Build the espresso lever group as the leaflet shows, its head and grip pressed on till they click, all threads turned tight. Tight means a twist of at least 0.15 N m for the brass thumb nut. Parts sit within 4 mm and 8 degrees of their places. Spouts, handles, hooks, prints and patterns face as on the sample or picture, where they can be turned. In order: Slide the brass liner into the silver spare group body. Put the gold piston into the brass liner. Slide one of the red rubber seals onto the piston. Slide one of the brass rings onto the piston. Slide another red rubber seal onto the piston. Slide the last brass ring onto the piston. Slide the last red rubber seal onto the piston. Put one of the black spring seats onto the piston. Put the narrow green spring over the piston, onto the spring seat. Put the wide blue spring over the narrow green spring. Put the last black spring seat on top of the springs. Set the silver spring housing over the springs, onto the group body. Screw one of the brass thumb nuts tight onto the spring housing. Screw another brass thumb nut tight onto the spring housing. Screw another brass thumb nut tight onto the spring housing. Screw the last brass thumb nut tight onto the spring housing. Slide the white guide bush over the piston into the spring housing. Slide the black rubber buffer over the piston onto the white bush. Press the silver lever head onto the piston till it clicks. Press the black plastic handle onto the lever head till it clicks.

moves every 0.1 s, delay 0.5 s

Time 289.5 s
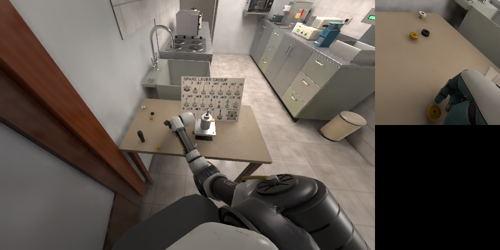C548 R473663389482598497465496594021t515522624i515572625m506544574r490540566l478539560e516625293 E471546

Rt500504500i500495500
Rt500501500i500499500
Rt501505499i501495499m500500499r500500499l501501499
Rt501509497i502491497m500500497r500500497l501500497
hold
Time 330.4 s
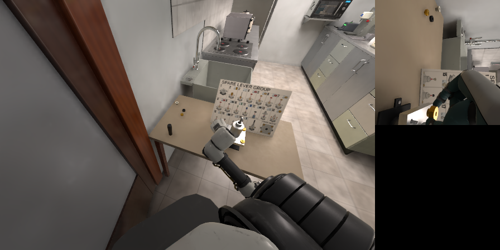C548 R546635362559575530458496591009t515530624i515563625m506545563r490543556l478542551e570624265 E471546

hold
R498500499
R497502497
R497505497
R498506498
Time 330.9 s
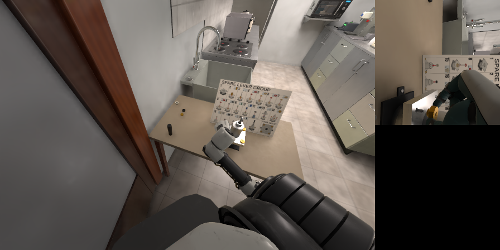C548 R550639362562574524468496595009t515530624i515563625m506545563r490543556l478542551e570624265 E471546

R499507500
R499507500
hold
R500505500
hold
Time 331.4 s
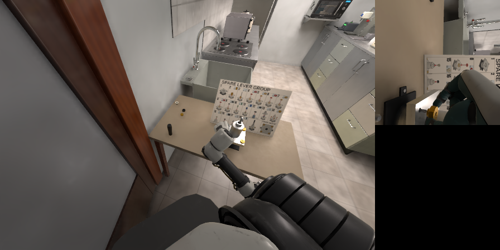C548 R550640361563574524468497595009t515530624i515563625m506545563r490543556l478542551e568625263 E471546

hold
hold
R499499496t502505499i501495499
R501499494t499500500i500499500
R509499495t500498500i500501500
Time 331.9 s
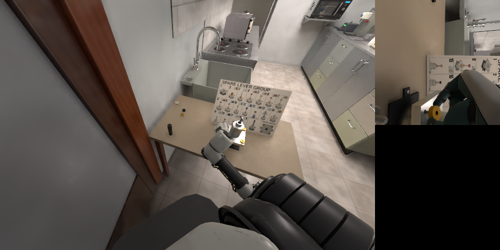C548 R550643362563574524468496595008t513531624i515564625m506545563r490543556l478542551e568626263 E471546

R517499500i500498499
R512499511
R498499518
R476498510m500499503r500499502l500499502
R463498494t501499500m500499504r500499504l500499503
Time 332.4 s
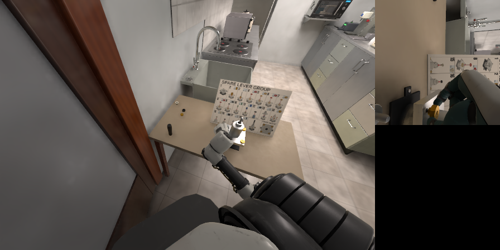C548 R550643361563574524468496595009t514532624i515567626m506545563r490543556l478542551e568626261 E471546

R472498481r500499503
R493497477t505510499m500500502l500500502
R522499488t502503500m500500502r500500502
R536499505m500498504l501498503
R525499519t500499500i500499500m500498504r500500502l501498504
